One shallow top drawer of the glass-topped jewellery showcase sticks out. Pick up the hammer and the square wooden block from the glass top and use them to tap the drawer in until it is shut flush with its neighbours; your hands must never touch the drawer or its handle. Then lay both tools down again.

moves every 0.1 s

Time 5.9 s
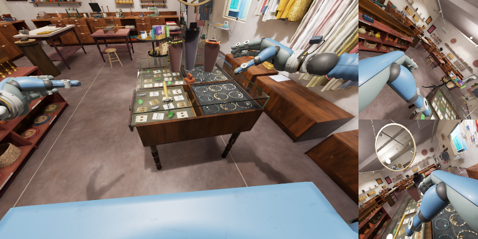C545 R575555419411539523513473595154t526483696i537667699m507668700r478668694e677522276 L366566379536530588593490466154t526517696i537333699m507332700r478331694e409450291

R499497498 L499499498
Li499500500m500503500
Li496500500m500531498r500517502
Li493500499m501570477r500566490
R499498498 L499499499i491500499m503587440r502594454
Lm503564432r504581417
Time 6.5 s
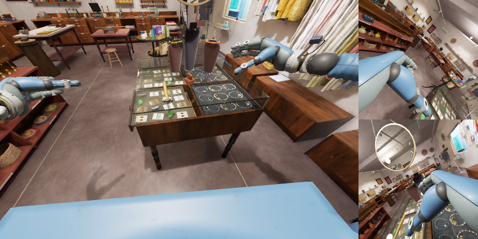C545 R575555419411539523513473595154t526483696i537667699m507668700r478668694e677521276 L366566379536530588593490466124t526517696i530333698m508402676r478397682e409450291

Lm503528450r504539425
hold
Lm500502490r500500488
Lm500500493r500500497
hold
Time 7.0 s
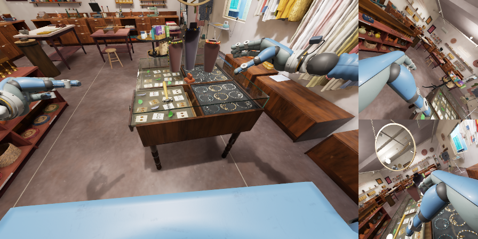C545 R575555419411539523513473595154t526483696i537667699m507668700r478668694e677522276 L366566379536530588593490466110t526518696i527333697m510430622r482436607e410450291

Ri501500500m501500500r500490501
Ri503500500m502500500r500449496
Ri504500500m503500500r502404458
Rm503500500r503413426
Ri502501500r503452421
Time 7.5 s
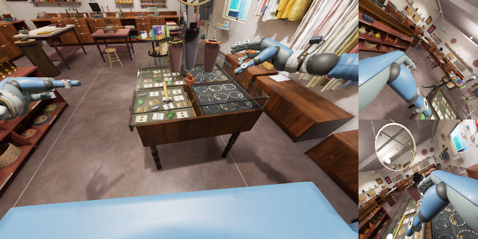C545 R575555419411539523513473595154t526483696i541667699m510668700r480575655e677522276 L366566379536530588593490466111t526518696i527333697m511430620r482436607e410450291

Rr502489452
hold
Rr501499495
R500498498 L498500498
R500502498e498504506 L498504498e500507504
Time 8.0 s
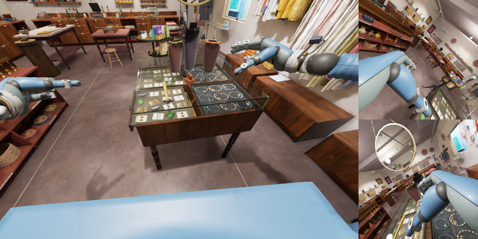C545 R575555419411539523513473595154t526482696i542668698m511668700r482564607e677522276 L366566379536530588593490466111t526518696i527333697m511430620r482436607e410450291

R500510498e498511506 L498511498e501515504
R499519498e498520506 L499520499e501523504
R499528498e498528506 L499528499e499531506
R499531498e498532506 L499532499e498534507
R499531498e499533506 L499533499e498535507
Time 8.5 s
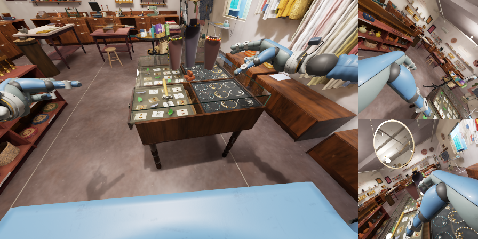C545 R575556419411539523513473595154t526482696i542668698m511668700r482564607e677522276 L366567379536530588593490466111t526518696i527333697m511430620r482436607e409451292

R499528498e498531506 L499530498e499534505
R499526498e498529506 L499528498e501532504
R499526498e498527506 L499527498e502530503
R500526498e498528506 L499527498e501531503
R500526499e498527506 L499527499e501531503
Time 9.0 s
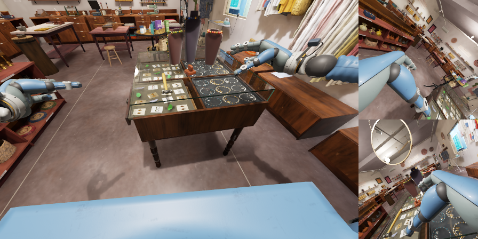C545 R575556419411539523513473595154t526482696i542668698m511668700r482564607e677523276 L366568379536530588593490466111t526518696i527333697m511430620r482436607e408452292

R500526499e498527506 L499527499e501531503
R499525498e498526505 L499526499e502530502
R499522498e498525505 L499524499e504528500
R499516498e497520504 L499518498e506523498
hold
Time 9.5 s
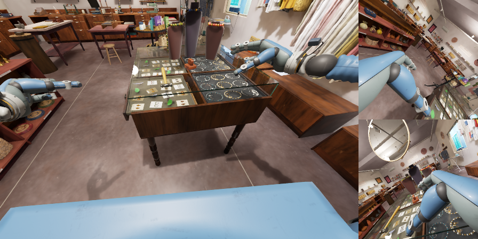C545 R575556419411539523513473595154t526482696i542668698m511668700r482564607e677522276 L366567379536530588593490466111t526518696i527333697m511430620r482436607e409451292

hold
hold
L498500499
hold
hold
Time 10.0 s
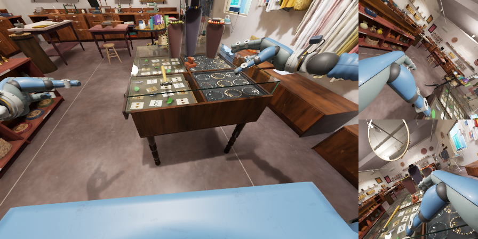C545 R575554419411539523513473595154t526482696i542668698m511668700r482564607e677522276 L366566379536530588593490466111t526518696i527333697m511430620r482436607e409450291

hold
hold
R499498498t500501500i500496501m500499500 L500499499t500499500i500504501
R498498500500500499500t500509502i500488501m500491500 L502499500501502502500t500491502i500517502
R496498502500500498500t500513502i500486501m500488500 L505499502501503504500t500487502i500519502
R494497505501499496500t500514502i500488500m500488500 L510499505501506507500t500486502i500515501
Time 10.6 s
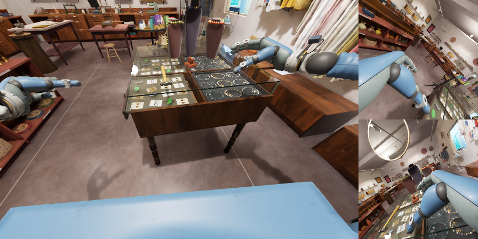C545 R575555420411540523512473595139t526491698i542654700m511658700r482564607e676521277 L367566379536531588593492464093t527509698i527351700m511430620r482436607e410451292

R492497507501499495500i500489500m500488500 L514498508501508509500i499512500
R490496509501498493500i500489500m500488500 L519497511502511512500i499512500
R488496511501498492500i500489500m500488500 L524497513503513515500i500511500e514514521
R486495514501498491500t500502498i500489500m500488500 L527497514503515517500t500498498i500512500e517517524
R484495516502498490500t500507499i500489500m500488500 L528497515503516518500t500493499i500512500e519517524
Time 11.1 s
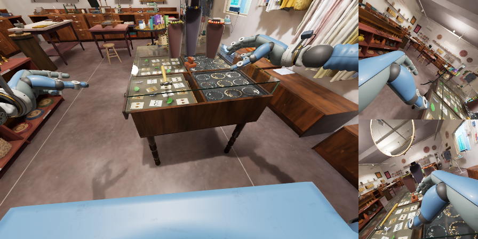C545 R571555425415548521507471595113t527500699i541637700m511640700r482564607e672514282 L376566384544536582586510450075t527500699i526368700m511430620r482436607e414454297

R481495518502497488500t500509499i500488500m500488500 L529497516503517519500t500491499i500512497
R480496520502497487500t500510500i500495500m500489500 L529497516504517519500t500490499i502512488
R479495521502497486500t500511500i500495500m500495500 L530497516504517518500t500489500i504512481
R478495523502498486500t500512500m500496500 L530496516504516518500t500487500i504510482
R478495523502498486500t500511500 L530496516504516518500t500487500i503509490e524515516
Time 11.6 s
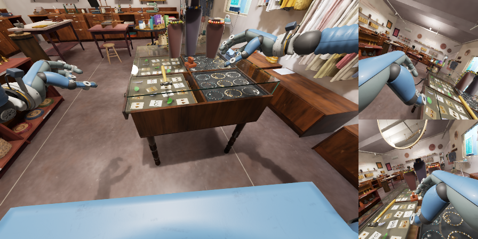C546 R564555433423561518497468595085t527517698i541627700m511628700r482564607e662501293 L388565390550546573567532433048t527483698i531389680m511430620r482436607e422459304

R478495522503497486500t500501500i500498500m500497500 L531496516503516519500t500488499i500503497e526515515
R478495522503497486500t500507500i500495500m500495499r500501497 L531496516503516519500t501489494i500504500e527515515
R478495522503497486500t500501500i500499500m501499500r499500500 L531496516503516519500t502488488e526514513
R477495523503498486500t500509499i500497499m500497499r500500498 L531496516504516518500t502488480e525514513
R477495523503498485500t500501500i500503500m500503501r500500501 L531496516504516518500t501489484e524513510
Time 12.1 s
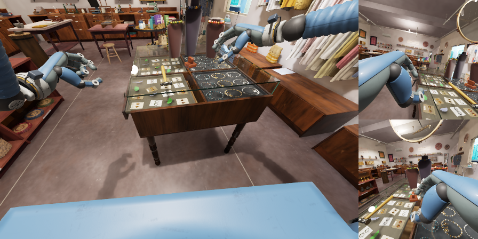C546 R556554442435574517486467593074t527524698i541624699m511624699r482564605e647488303 L401565396552557564540549423025t529462682i531393679m511430620r482436607e432463308

R477496522502498485500r500500501 L532496516503517518500t500492490e516507505
R476495522502497486500 L532496516503517518500t500501505i501504499m500500498r500500498e508501500
R477495522503497486500m500501500 L531495516503516518500t500506505i500501500m500499500r500500499e501496496
R476495522503497486500 L531495516504516519500t501500498m500500501r500500501e499495495
R477496522503497486500 L531495516504516519500i499498500m500500501r500500501e505497497
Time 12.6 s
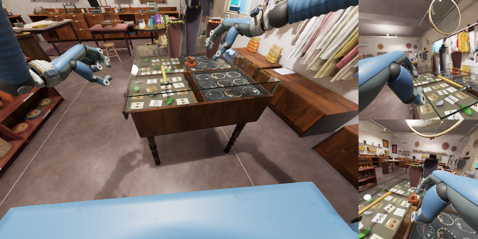C546 R549554451449584516475468592078t527523698i541627700m511627700r481564607e629478312 L413565403549568554508559419023t529461679i531395679m511430620r482436606e437462306

R477497522503498486500 L532494516504516519500t501495495i500499500e506498498
R477497522503498486500 L532495515503516519500e504497497
R477498522503498485500 L533495516504516518500t499498500e501496496
R477497522503497485500 L532495515504516519500e498495495
R476496522503497486500 L532495515504516518500e497495495
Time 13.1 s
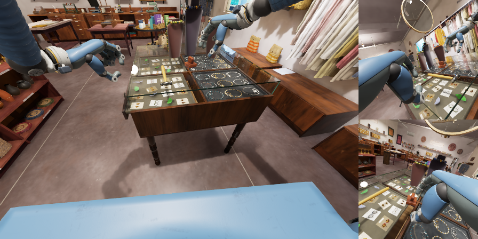C546 R541555460465592516465472589078t527523698i541627700m511627700r481564607e608472320 L426564409542578547475560424020t529457676i531394678m511430620r482436607e440460303

R476497523503497486500 L533495515503516519500e497495495
R476498523503497486500 L533495515503516519500e497497496
R475500524503497486500 L534494515504516519500e498498497
R474501525504497486500 L534495515504516518500e498499499
R473504525504497487500 L534495515504516518500e498500501
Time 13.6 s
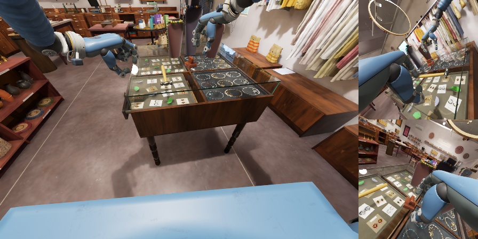C546 R533555470482597516456477587078t527523698i541627700m511627700r481564607e588474327 L439564415530586542444551435020t529457676i531394678m511430620r482436607e440456299

R474507525504498488500 L534495515504516518500e498501502
R476510523503498490500 L534495515504516518500e499503504
R479512521503499492500 L534495515504516518500e499504505
R482512518502499495500 L534496515504516519500e501506507
R485512515502500497500 L535498515504516519500e501508509
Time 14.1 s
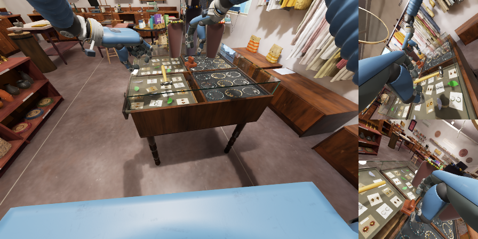C546 R525560479493598518451481585078t527523698i541627700m511627700r481564607e572484335 L451564421516590540420536452020t529457676i531394678m511430620r482436607e442455298

R489512511502500498500 L536500516504516518500e504512513
R491511509 L537503517504516518500e505516516
R493508506 L539509519504516518500e504519520
R495506504 L540515520504516518500e504523524
L540524522504514516500e501529530
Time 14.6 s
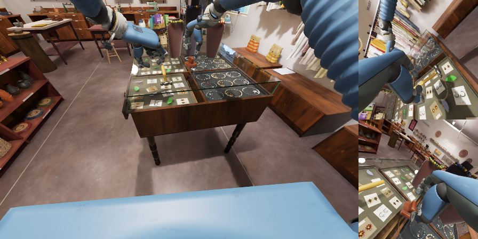C546 R522564483495598519451481585078t527523698i541627700m511627700r481564607e567490338 L465567429501591541405514472020t529457676i531394678m511430620r482436607e445459301

L538531523504512514500e502534533
R499500498 L531536521503509509500
L523536518503506505500
L515531513
L509524508
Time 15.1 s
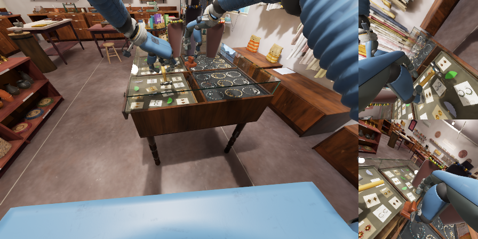C546 R522564484494598520451480585078t527523698i541627700m511627700r481564607e567491338 L475580437495590543402503483020t529457676i531394678m511430620r482436607e448469310

L504514503
hold
hold
hold
L499499499
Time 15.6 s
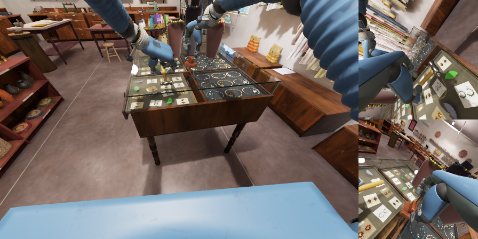C546 R522564484494598520451480585078t527523698i541627700m511627700r481564607e567491338 L476583438496590544402504483020t529457676i531394678m511430620r482436607e447471312

hold
hold
L499500498
L499502498
L499504498
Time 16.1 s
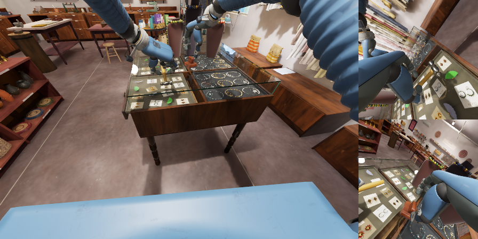C546 R522564484494598520451480585078t527523698i541627700m511627700r481564607e567491338 L476584438496590544402504483020t529457676i531394678m511430620r482436607e447471312

L499506498
L499506498
L499505498
L499505498
L499505498
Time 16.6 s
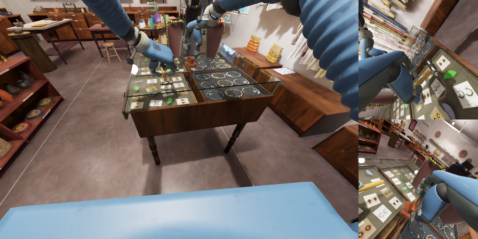C546 R522564484494598520451480585078t527523698i541627700m511627700r481564607e567491338 L476587438496590544402504483020t529457676i531394678m511430620r482436607e447472313

L499506499
L499506499
L499506499
L499506499
L499506498
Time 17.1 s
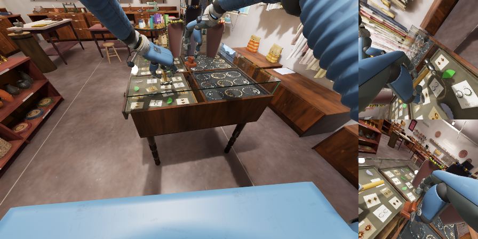C546 R522564484494598520451480585078t527523698i541627700m511627700r481564607e567491338 L476590438496590544402504483020t529457676i531394678m511430620r482436607e446473314

L499506498
L499506498
L499508498
R499498497 L499498498t501500500
R499499497
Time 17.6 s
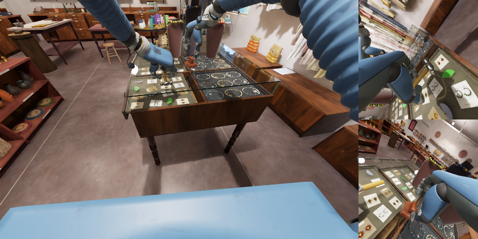C546 R522564484494598520451480585078t527523698i541627700m511627700r481564607e567491338 L476590438496590544402504482019t529456676i531394678m511430620r482436607e446474315

hold
Lt502500500
hold
Li499500500
L499499499
L499501499t500500501
Lt500495500i501505500
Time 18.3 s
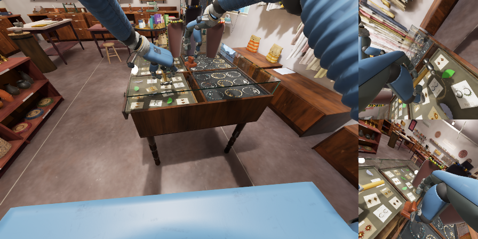C546 R521564483494598520451480585078t527523698i541627700m511627700r481564607e567491338 L476590438496590544402504483019t530456676i531394678m511430620r482436607e446474314

Lt499495500
Li501505500
Li500505500
Lt500499500
Lt500498500i500505500
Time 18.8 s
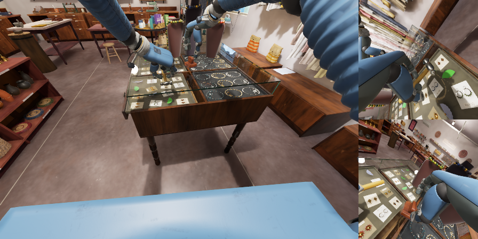C546 R521564483494598520451480585078t527523698i541627700m511627700r481564607e567491338 L476590438496590544402504482010t530451676i532400678m511430620r482436607e446474314

Lt500497500i501504500
Lt500497500i501504500
R500498497 Lt500496500i501504500
Lt500501500i499500500
Lt500496498i500505498m500500498r500500497
Lt501490495i501510495m500501495r500500495
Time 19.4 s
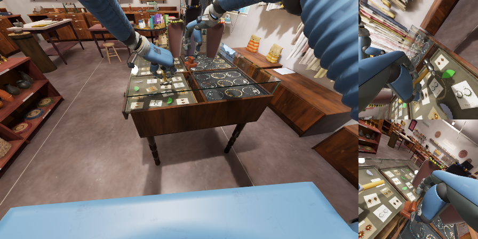C546 R522564483494598520451480585078t527523698i541627700m511627700r481564607e567491338 L476590438496590544402504482006t529448676i532404678m511430619r482436606e446474314

Lt502485494i503514493m500501495
Li502513494m500501495r500500495
R499498497 Lt502486495i503514495m500500495r500500495
L499500498m500500495
Lt502486495m500500495r500499496
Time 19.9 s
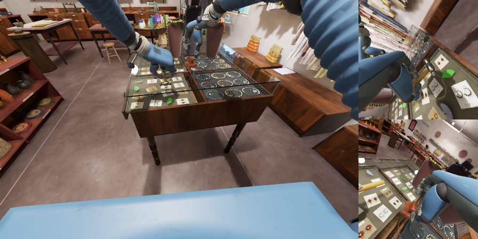C546 R522564483494598520451480585078t527523698i541627700m511627700r481564607e567490338 L476590438496590544402504482003t530447675i533406677m511431611r482435598e446474314

Lm500500495r500499496
hold
Li501513494m500500495r500499496
hold
Lm500499497r500498497
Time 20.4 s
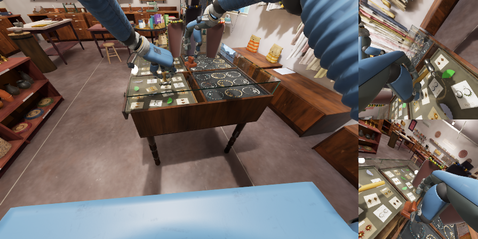C546 R522564483494598520451480585078t527523698i541627700m511627700r481564607e567491338 L476591438496590544402504482003t529447675i533406677m511431604r482434592e446474314

Lm500498498
L499497498r500498498
L498492498
L498483498
L497471498t502489496i502510496m500499499
R500499497 L497458498e502495496
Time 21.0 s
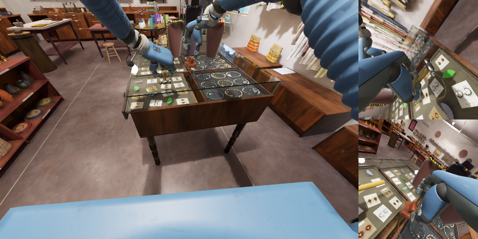C546 R521564483494598519451480585078t527523698i541627700m511627700r481564607e567490338 L476588438496590544402504483004t529447675i533406678m511428602r482431590e447472313

R500501497 L495447497t502487495i502512495e493491494
R499506498 L488444496t502485494i502514493e487489493
R498511500 L473445494e481488493
R498515501t500505500i500495500m500495500 L457457491500499500500t503484494i503515493e476489495
R498517501 L443472489e469492498
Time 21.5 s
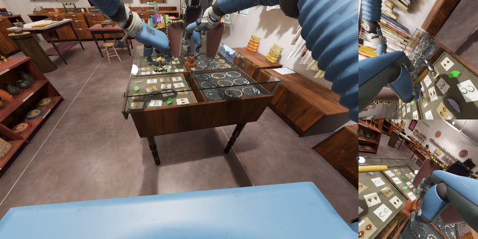C546 R521567484494598519451480585077t527524698i541626700m511626700r481564607e566492339 L470568437495590544402503482004t529446675i532406678m511428601r482431590e443464306

R498518501t500505500i500495500m500495500 L435485487e463496501
R498518501t500504500i500495500m500495500 L431494485e461500504
R499517501t500504500i500495500m500495500 L429497486500499500500e460502504
R499515500t500504500 L429498485e461504504
R500511500t500502500 L429499485e461506505
